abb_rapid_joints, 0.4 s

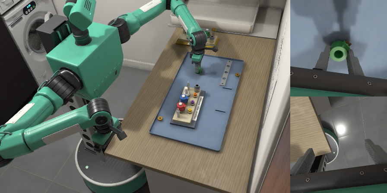R joints 140 71 -120 120 -68 98 -134, 440 -371 246, 0 0 -100, 0 -100 0, 110. L joints 98 75 -106 118 -92 81 -129, 478 396 34, 0 0 -100, 13 -99 0, 35. Torso joints 578. Base. Camera 956 -796 1161, -42 56 -72, 86 49 -12
T_ROB_R: MoveAbsJ [140.1,71.1,-119.7,119.9,-68.0,98.4,-133.7], vmax, fine, tool0;
T_ROB_R: g_MoveTo 110.0;
T_ROB_L: MoveAbsJ [98.0,74.8,-106.3,117.8,-92.1,81.2,-129.4], vmax, fine, tool0;
T_ROB_L: g_MoveTo 34.9;
Set_torso [578.1];
Set_base [0.0,0.0,0.0];

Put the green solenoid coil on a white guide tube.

T_ROB_L: MoveAbsJ [102.5,74.2,-107.7,118.4,-89.7,83.2,-128.4], vmax, fine, tool0;
T_ROB_L: g_MoveTo 0.7;
Set_base [0.0,0.1,0.0];
